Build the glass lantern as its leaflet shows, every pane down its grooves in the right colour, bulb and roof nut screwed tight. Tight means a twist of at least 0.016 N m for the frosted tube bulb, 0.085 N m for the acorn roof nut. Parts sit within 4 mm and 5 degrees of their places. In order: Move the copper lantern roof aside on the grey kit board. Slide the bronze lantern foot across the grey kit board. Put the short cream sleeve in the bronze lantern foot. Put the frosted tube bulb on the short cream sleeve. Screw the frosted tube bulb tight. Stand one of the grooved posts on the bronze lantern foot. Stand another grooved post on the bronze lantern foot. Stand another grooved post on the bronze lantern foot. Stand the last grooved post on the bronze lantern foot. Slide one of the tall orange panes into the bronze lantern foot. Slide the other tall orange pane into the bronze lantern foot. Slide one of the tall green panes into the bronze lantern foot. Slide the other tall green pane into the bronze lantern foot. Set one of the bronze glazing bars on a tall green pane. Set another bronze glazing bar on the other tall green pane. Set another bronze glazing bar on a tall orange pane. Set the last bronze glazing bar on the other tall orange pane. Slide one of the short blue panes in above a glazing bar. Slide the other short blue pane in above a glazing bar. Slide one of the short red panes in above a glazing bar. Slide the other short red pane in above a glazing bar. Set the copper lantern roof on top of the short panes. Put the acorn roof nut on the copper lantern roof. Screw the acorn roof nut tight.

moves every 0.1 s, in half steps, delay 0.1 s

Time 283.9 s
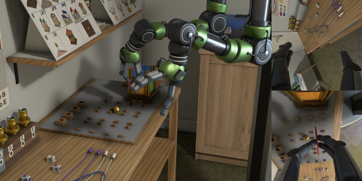C522 R492659673504600497595495469000t500492645i512509647m488509647e585604708 L508631550437571469564571531126t500575645i512426647m488426647e603605604

R569436610496504500500
R570452611494508501500
R570470607493508499500
R564486597491510499500
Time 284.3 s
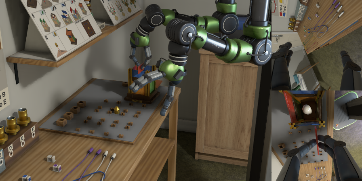C522 R503648691504600494594495467000t500492645i512509647m488509647e600605714 L508631550437571469564571531126t500575645i512426647m488426647e603605604

R552500575494508501500
R536512552496506500500
R521512528
R510508513
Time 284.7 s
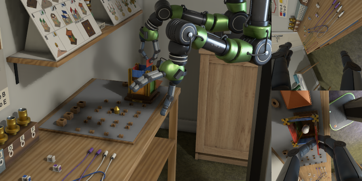C522 R513647705503599489593493463000t500492645i512509647m488509647e612604715 L508631550437571469564571531126t500575645i512426647m488426647e603605604

hold
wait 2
R503498501
hold
R503500501
